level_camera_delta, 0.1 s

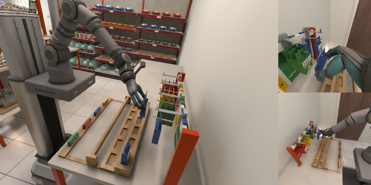R 56 308 473, 68 71 -16, -23 0 -97, 45, tips 13 10 105, 18 68 105, 4 69 105. Base. Camera 1313, 5 48 87, 99 -11 0

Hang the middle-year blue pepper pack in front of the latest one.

R495500425500500500485t501510499i500492499m500498499 B500500500
